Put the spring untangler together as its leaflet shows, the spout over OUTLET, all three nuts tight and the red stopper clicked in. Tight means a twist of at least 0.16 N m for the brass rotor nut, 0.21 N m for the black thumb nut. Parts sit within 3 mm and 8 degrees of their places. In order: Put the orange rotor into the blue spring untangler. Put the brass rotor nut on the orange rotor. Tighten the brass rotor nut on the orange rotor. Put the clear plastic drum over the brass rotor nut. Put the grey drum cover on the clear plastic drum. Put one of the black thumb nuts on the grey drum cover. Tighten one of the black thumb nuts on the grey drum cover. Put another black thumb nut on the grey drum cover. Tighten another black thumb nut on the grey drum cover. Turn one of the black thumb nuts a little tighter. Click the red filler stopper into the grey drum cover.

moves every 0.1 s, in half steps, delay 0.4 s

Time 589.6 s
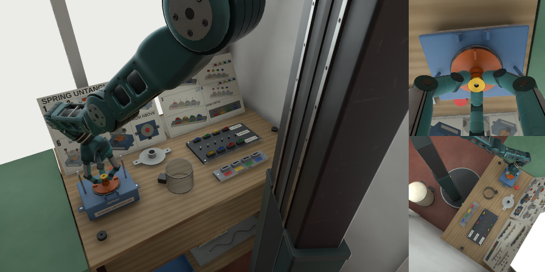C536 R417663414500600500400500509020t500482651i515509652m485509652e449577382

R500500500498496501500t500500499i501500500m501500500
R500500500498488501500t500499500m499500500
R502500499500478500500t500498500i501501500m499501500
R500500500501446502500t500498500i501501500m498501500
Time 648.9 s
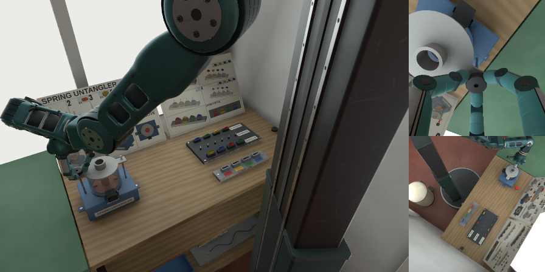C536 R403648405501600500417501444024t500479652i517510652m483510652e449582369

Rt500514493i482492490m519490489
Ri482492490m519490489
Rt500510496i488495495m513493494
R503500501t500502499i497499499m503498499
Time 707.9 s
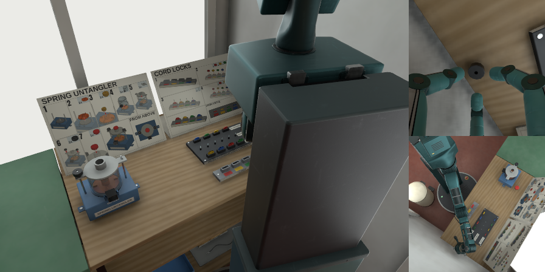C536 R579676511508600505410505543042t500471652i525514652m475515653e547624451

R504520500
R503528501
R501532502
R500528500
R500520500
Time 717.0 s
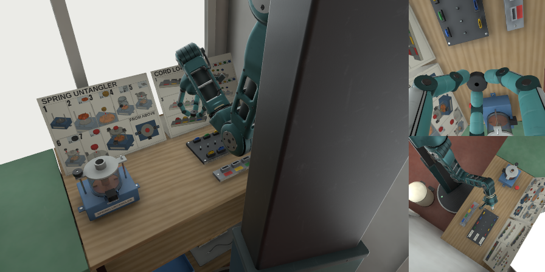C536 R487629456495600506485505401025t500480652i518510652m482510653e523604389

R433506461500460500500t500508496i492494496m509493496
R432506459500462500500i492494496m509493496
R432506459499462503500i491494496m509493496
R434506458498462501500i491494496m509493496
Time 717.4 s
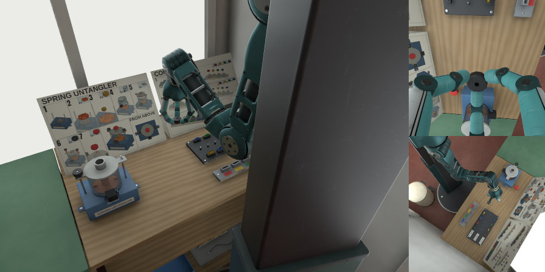C536 R473630447494600504513505401025t500480652i518511652m482510653e521604388

R435504460500462500500i491494495m510492495
R433506461500460500500i492494496m509493495
R433508461499460503500i491494495m510492495
R432512459499462503500i491494496m510492495
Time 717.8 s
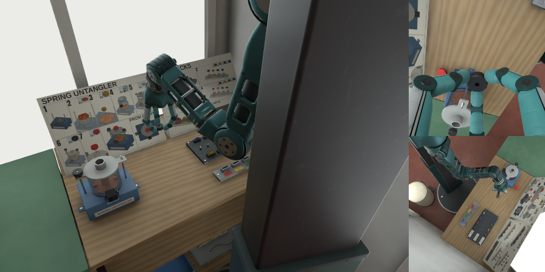C536 R459631439493600502541505409025t500480652i518511652m482510653e518603387

R435518460500464500500t500509496i490493494m511492494
R437524461500468500500t500510496i488492494m513491494
R452530470498478501500t500511496i488492494m513491493
R469534481499486503500i488492494m513491493
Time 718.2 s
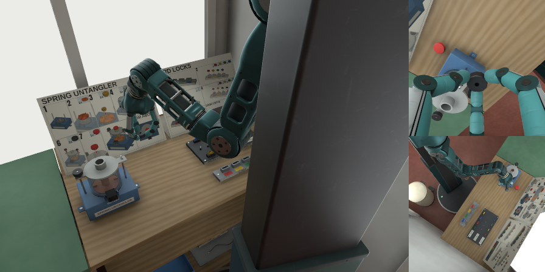C536 R444633431493600500565504424025t500480652i518510652m482510653e512602388

R486530493501492502500i488492494m513491493
R496522497501496502500t500509496i490493495m511492494
Rt500507497i492494497m509493496
R502504499m509493496
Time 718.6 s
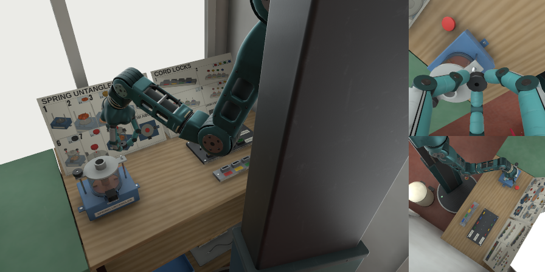C536 R433639423494600498579504439024t500480652i518510652m482510653e508601388

R500500500i492494496m509493496
Ri491494495m509493495
R500500500i491494495m509493495
R500504500498498501500i492494496m509493495
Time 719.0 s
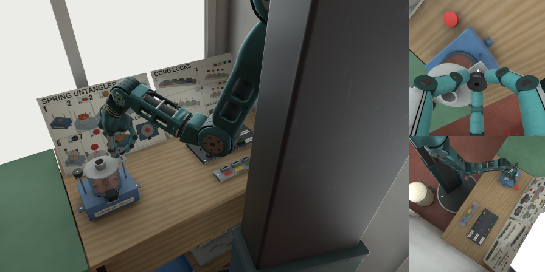C536 R432642423493600498581505441025t500480652i518511652m482510653e509601388

R500508500497498499500i492494496m509493495
R501512502i492494496m509493495
R501512502i492494496m509493496
R500512500i492494496m509493496
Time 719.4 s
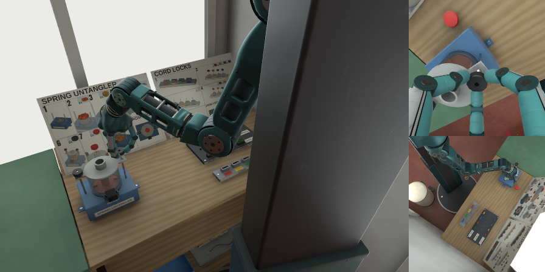C536 R431643423493600498581505441025t500480652i518510652m482510653e509601388

R500512500i492494496m509493496
R500510500i492494496m509493495
R500510500i492494496m509493495
R500506500i492494496m509493495
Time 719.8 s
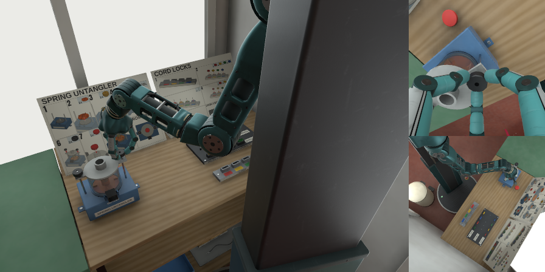C536 R431645423493600497581504441025t500480652i518510652m482510653e509601388

Ri492494496m509493496
Rt500508496i491494495m509492495
Rt500508497i492494496m509493496
Ri492494496m509493496
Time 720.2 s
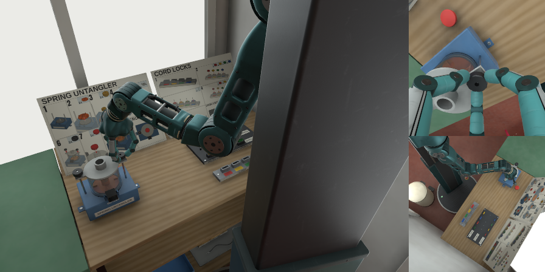C536 R431647423493600497581504441025t500480652i518511652m482510652e509601388

R500502500500504500500t500510496i489492495m512491494
R500502500500508500500t500511495i487491494m514490493
R500502500500534500500i488492494m513491493
R499502498499574498500t500512495i486491493m515489492
R499502498500602500500t500514493i484490491m517488490
R499502498500612500500t500515493i483489490m518487489
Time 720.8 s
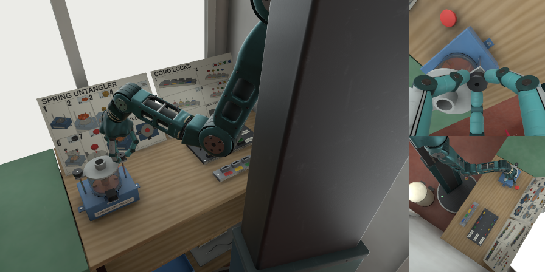C536 R431647423493600497580504440024t500480652i518510652m482510653e509601387

R499502498500616500500m518488490
R499502498500618500500i483489491m518488490
R497502499500618500500i483489491m518488490
R497502499499616498500i483489491m518488490
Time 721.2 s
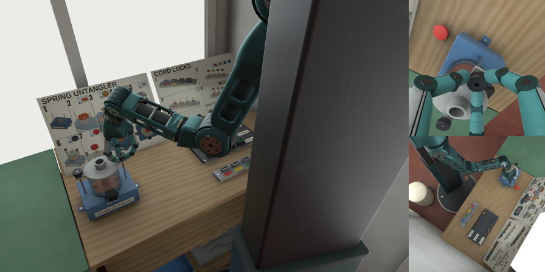C536 R432647423492600501537504407024t500480652i518510652m483510652e503599386

R497500499499590498500i483489491m518488490
R498500501499546498500i483489491m518488490
R498500501499514498500i483489491m518488490
Ri483489490m517488490
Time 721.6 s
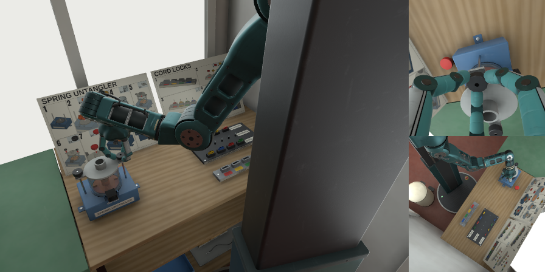C536 R432647423495600506455503411024t500480652i518510651m483510652e489592388

Ri483489490m517488490
Rt500508497i491494496m509494496
R500502500t500500499i500500501m501500500
R500502500495492498500t500499500i501500500m499500500
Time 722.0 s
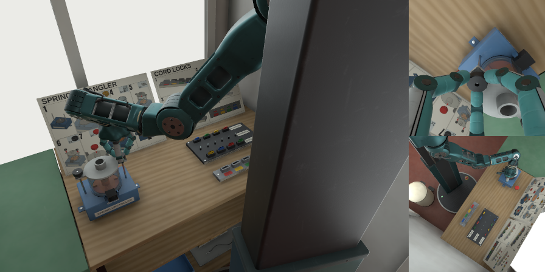C536 R432647423498600508430504429024t500480652i518510652m483510652e484588389

R500502500488480497500t500499500i501501500m499501500
R498502501485456496500t500499500i502501500m498501500
R500502500491422495500t500498500i502501500
R500500500497396499500
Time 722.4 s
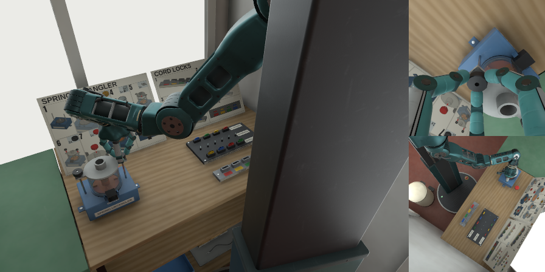C536 R432647423498600506431503427027t500479652i519511652m482511653e484588390

R502500499500388500500
R502500499501388502500m498501500
R503500501501386502500
R503500501500386500500t500499500
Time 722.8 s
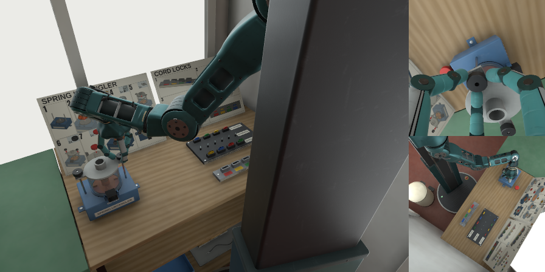C536 R431648423500600498476499403031t500476652i521512652m480512653e490593389

R501500502500388500500
R498500501501412502500
R500500500501456502500
R500500500501488502500
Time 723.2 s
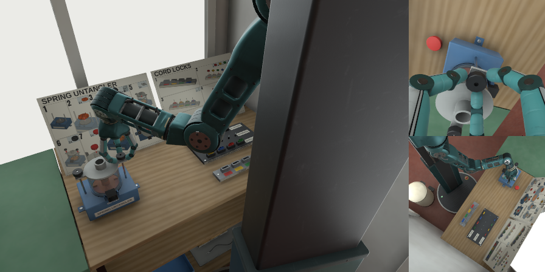C536 R432648423501600499554498416033t500476652i521512652m478513653e502599387

Ri501500500
hold
Rt500505500i496498500m505497499
R503500501
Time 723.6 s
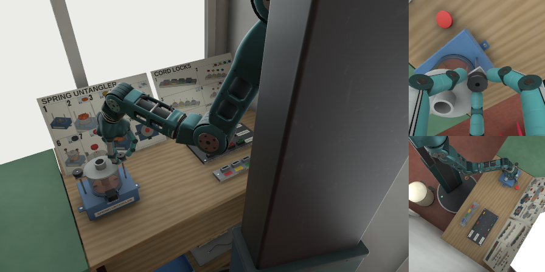C536 R431647423501600500583499444033t500475652i521512652m478513653e506600388

Rt500505500
R502500499499502498500t500501500i499499500m501499500
R500500500499508498500t500506497i492496496m508495496
R500502500500516500500t500512494i485491492m515491492
R502500499500542500500t500516492i481489489m519489489
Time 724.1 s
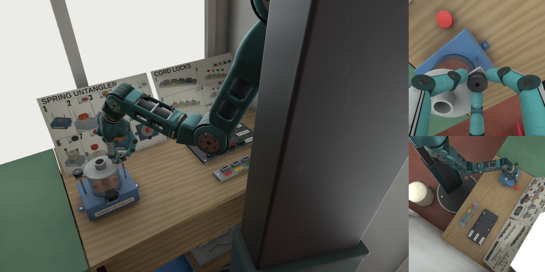C536 R431648423500600500583500444028t500478653i520511653m481511653e506600388

R502500499500578500500
R502500499500604500500
R499498498500614500500i483490491
R499498498500614500500
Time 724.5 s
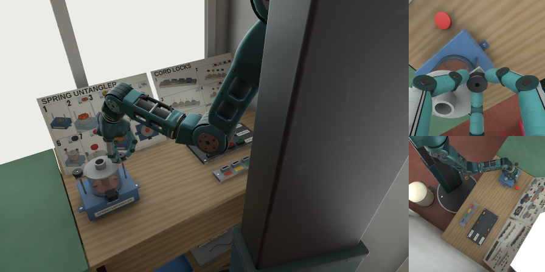C536 R431648423501600500577499436025t500480652i518511652m482510652e505600388

R499498498500614500500
R499498498500612500500
R499498498499612498500
R500498500499590498500
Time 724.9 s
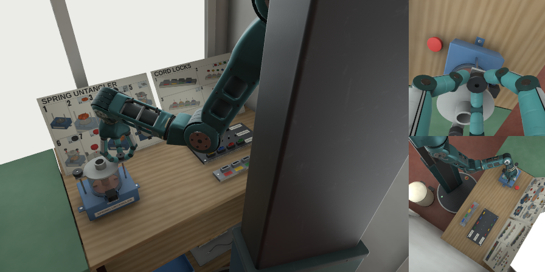C536 R431648423500600499515499401024t500480652i518510652m483510652e496596388

R500498500499546498500
hold
hold
hold
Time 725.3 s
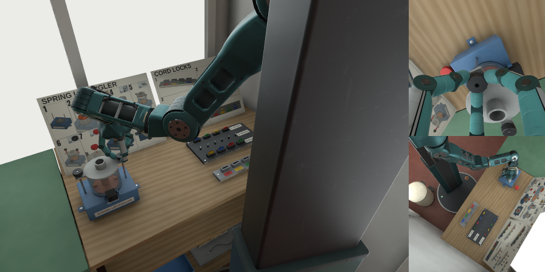C536 R432648423499600499439499421024t500480652i518510652m483510652e484588391

hold
Rt500507497i491495496m509494496
R499498498500496500500t500501500i499500500m501500500
R499498498500486500500t500499500i501500500m499500500
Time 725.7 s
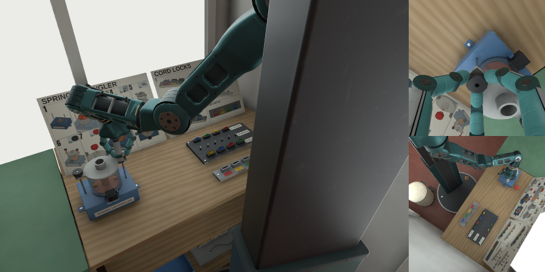C536 R432648423499600499430499428024t500480652i518510652m483510652e483587392

R499500498500472500500t500499500i501501500m499501500
R499500498500440500500t500499499i501501499m498501499
R500500500500408500500t500498499i502501499
R502500499500390500500m498501500
R502500499501386502500
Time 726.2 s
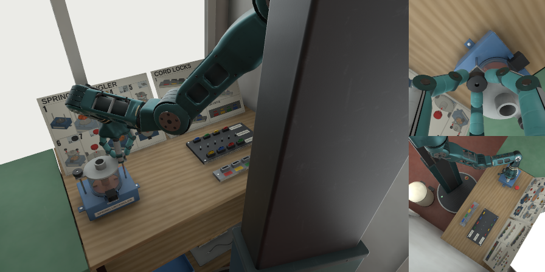C536 R431648423500600499435499424028t500478652i519511652m481511652e484588391

R503500501501388502500
R503500501500390500500i501500501
R503500501500388500500t500499501m499501501
R501500502501394502500
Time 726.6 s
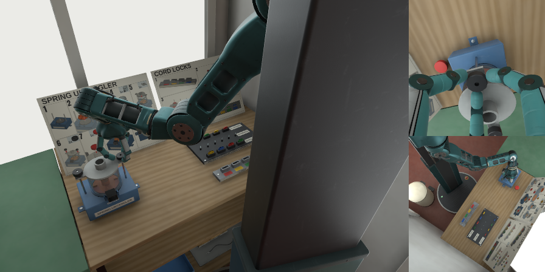C536 R431648422501600498497499400032t500476652i521512651m480512652e495595388

R501500502501432502500t500499501
R501500502m499501500
Ri501500500
hold
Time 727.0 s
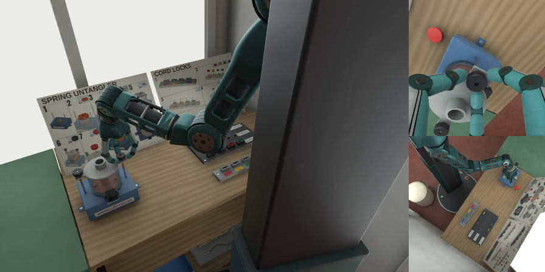C536 R431648423502600499570498429034t500475652i522513652m479512652e505600388

hold
hold
hold
R503502501
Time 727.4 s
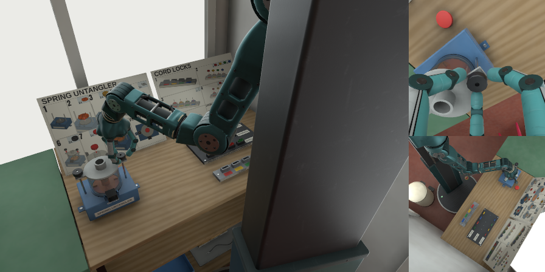C536 R431647423501600500583499444035t500474653i522513652m478513653e506600388

hold
hold
hold
Rt500505500i496498500m505497500
hold
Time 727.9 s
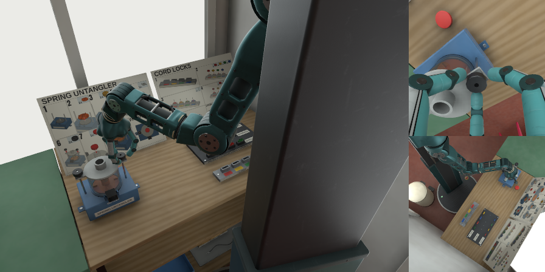C536 R432648423501600500583499444036t500474653i523513652m477513653e506600388

R500498500500502500500t500505500i496498500
R500500500500504500500t500500499i496498500m505497500
R500500500500512500500t500500499i496498500m501500499
R500500500500526500500t500502499i499500500m502499499
R500500500500560500500t500509498i493496497m508495496
R500500500500592500500t500514495i487493493m516491492
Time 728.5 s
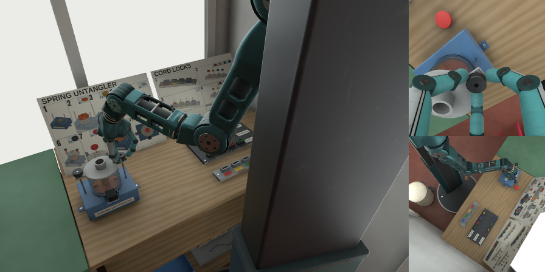C536 R432648423501600500582499443028t500478653i519511652m481511653e506600388

R500500500500608500500i487492493m516490492
R500500500500612500500t500514494i486491492m517490491
R500500500500614500500t500515493i484491491m519489490
R500500500500614500500t500516493i483490490m519488489
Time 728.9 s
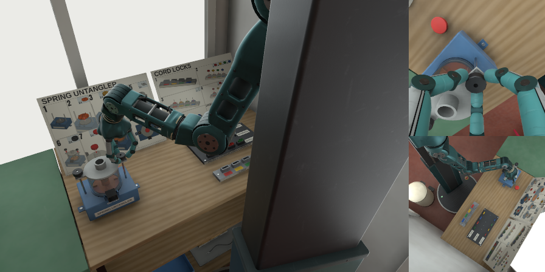C536 R432648423501600499561499420025t500478653i517510652m482511653e503599387

R500500500500612500500
R501498502499606498500
R501498502501568497500
R501498502501526497500
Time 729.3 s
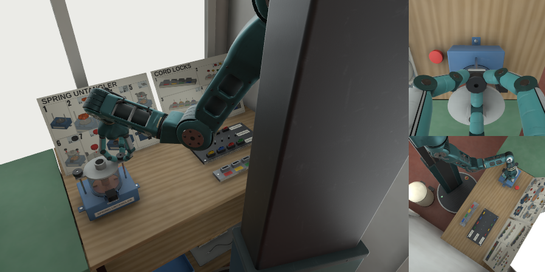C536 R432648423499600499484499401024t500479652i517510652m482510652e491593389

hold
R501498502498500501500
hold
Rt500511495i487492493m515491492
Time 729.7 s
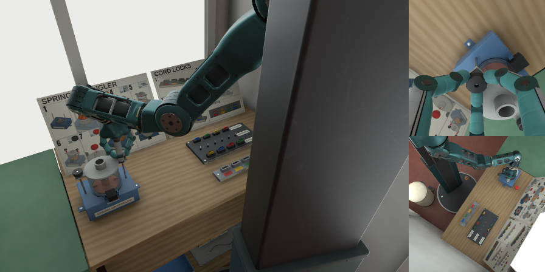C536 R432648423500600500431500428024t500480652i517510652m482510652e483587392

Rt500504499i495497498m505497498
R501498502500496500500t500499500i501500500m499500500
R503498501500486500500t500499500m499501500
R503500501500470500500t500498500i501501500m499501500
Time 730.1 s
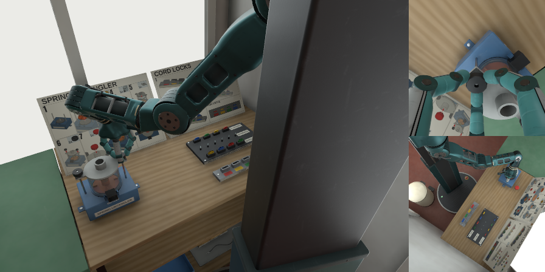C536 R432648423500600499430499429024t500480652i517510652m482510652e483587392

R500500500500438500500t500498499i501501499m499501499
R500500500500408500500m499501499
R502500499501390502500i501501499
R502500499501388502500t500499500i501500500
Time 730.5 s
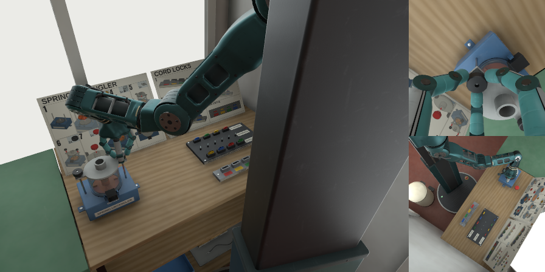C536 R432648423500600499438499422028t500478653i519511652m480512653e484588391

R502500499500388500500
R500500500500388500500
R501500502500388500500i501500501
R501500502501396502500
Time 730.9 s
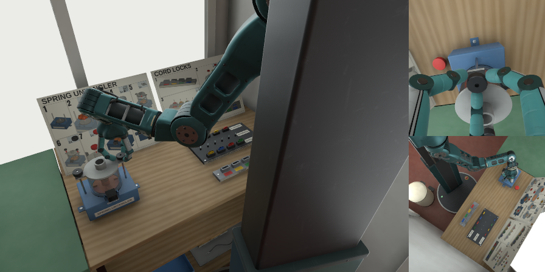C536 R432648423501600499506499400031t500476652i520512652m479512652e496596388

R501500502499434503500
R501500502499474503500
hold
R500502500500500500500
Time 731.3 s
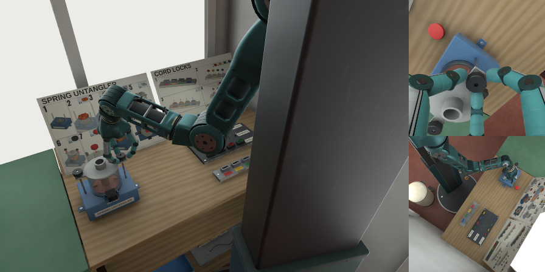C536 R432648423501600500576499434032t500476652i521512652m479512652e505600388

R500500500t500502501i497498500m502499501
Rt500504501i495497500m503498501
Rt500505500m504498500
R502500499499502498500t500506500i495497500m505497500
